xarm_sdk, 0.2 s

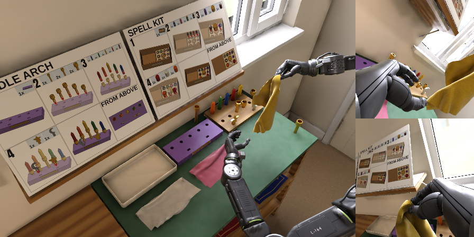R 536 44 405, 14 88 -45, 98 -5 19, 0, tips 12 36 104, 18 42 105, 2 40 106, -11 38 102, -24 40 92. L 529 204 191, -1 -100 -9, -100 1 -1, 35, tips 13 -16 105, 18 -63 105, 3 -63 105, -11 -64 102, -23 -65 92. Base. Camera 120 905 1091, 53 -45 -72, -65 -76 0
right.set_servo_cartesian([535.9, 43.9, 404.6, 156.9, -60.5, 107.3])
right.set_gripper_position(0)
right.move_thumb(11.6, 36.4, 104.0)
right.move_index(18.2, 41.7, 105.4)
right.move_middle(2.4, 40.0, 106.2)
right.move_ring(-11.0, 38.0, 101.7)
right.move_little(-23.6, 40.0, 91.9)
left.set_servo_cartesian([529.0, 204.3, 190.9, -175.5, -85.0, -95.2])
left.set_gripper_position(367)
left.move_thumb(12.6, -15.7, 104.8)
left.move_index(17.6, -63.1, 105.5)
left.move_middle(3.1, -63.2, 105.2)
left.move_ring(-11.0, -63.7, 102.2)
left.move_little(-23.1, -65.0, 92.0)
base.move(0.0, 0.0, 0.0)

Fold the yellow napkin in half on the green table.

right.set_servo_cartesian([534.2, 39.4, 403.6, 154.0, -52.1, 107.7])
right.move_thumb(19.5, 75.3, 75.7)
right.move_index(14.2, 17.7, 91.7)
right.move_middle(5.6, 25.4, 96.9)
right.move_ring(-11.0, 37.9, 101.6)
right.move_little(-23.5, 40.0, 91.9)
left.set_gripper_position(366)
left.move_thumb(12.8, -15.5, 104.8)
left.move_index(17.6, -63.3, 105.4)
left.move_middle(3.2, -63.2, 105.1)
left.move_ring(-11.0, -63.8, 102.1)
left.move_little(-23.1, -65.2, 92.0)
base.move(0.0, -0.1, 0.0)
